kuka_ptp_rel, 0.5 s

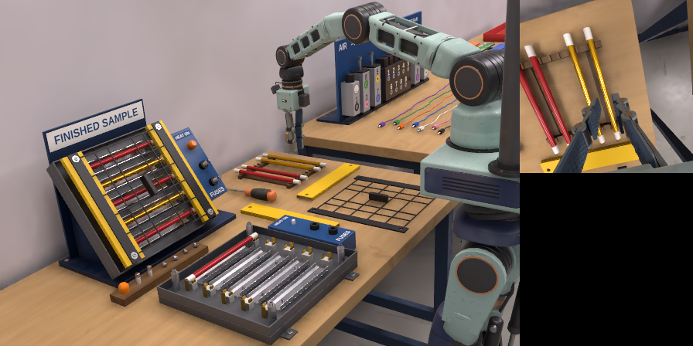R joints 16 69 -5 46 5 65 -20, 680 -203 75, 0 0 -100, 2 -100 0, 24. Torso joints 453. Base. Camera -433 1346 714, 59 -72 -36, -79 -61 -8

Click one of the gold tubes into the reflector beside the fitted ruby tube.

PTP_REL {A1 0.36, A2 3.74, A3 0.43, A4 -1.71, A5 0.23, A6 -1.91, A7 -0.20}
